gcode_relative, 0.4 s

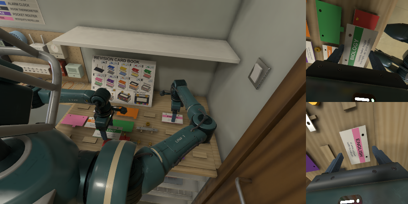R 558 -391 56, 0 0 -100, 100 -3 0, 88. L 353 -62 100, 0 1 -100, -100 2 0, 75. Base. Camera -96 -286 700, 76 3 -65, 9 -99 6

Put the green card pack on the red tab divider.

T2 G91 G1 X-0.1 Y-3.8 Z-5.1 A0.0 B0.0 C0.0 S69.2
